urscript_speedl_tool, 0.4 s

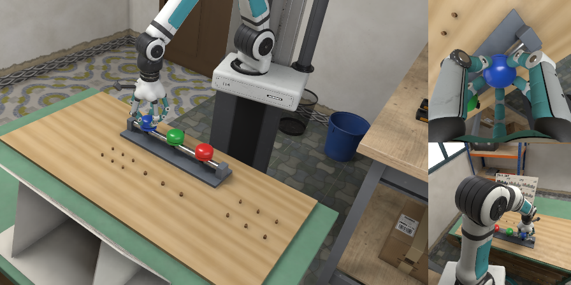R -133 711 1083, 0 100 0, 68 0 73, 49, tips 0 -32 146, 31 -11 146, 19 26 146, -19 26 146, -31 -10 146. Base. Camera 812, 7 58 81, 99 -12 0

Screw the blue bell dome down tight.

speedl(in_tool([0.000, 0.002, 0.000, -0.01, 0.00, -0.17]), a=5)
rq_move(175)
set_thumb([0.000, -0.029, 0.011])
set_index([0.042, -0.021, 0.018])
set_middle([0.025, 0.036, 0.016])
set_ring([-0.026, 0.040, 0.018])
set_little([-0.044, -0.015, 0.018])
set_base([0.000, 0.000, 0.000])
